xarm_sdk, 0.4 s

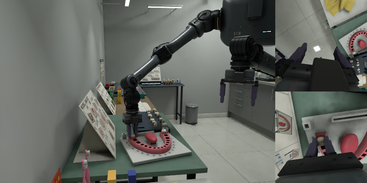R 471 -511 57, 1 1 -100, -79 62 0, 26. L 462 -33 299, 0 0 -100, 0 -100 0, 94. Base. Camera 1256 -13 467, -85 -50 -18, -51 86 -1
right.set_servo_cartesian([470.7, -511.0, 56.9, -179.7, 0.6, -128.2])
right.set_gripper_position(237)
left.set_servo_cartesian([462.2, -33.2, 299.1, -180.0, 0.0, 0.0])
left.set_gripper_position(850)
base.move(0.0, 0.0, 0.0)

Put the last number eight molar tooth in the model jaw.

right.set_servo_cartesian([470.6, -511.0, 55.9, -179.7, 0.6, -128.2])
right.set_gripper_position(347)
left.set_servo_cartesian([462.1, -33.1, 299.1, -180.0, 0.0, 0.0])
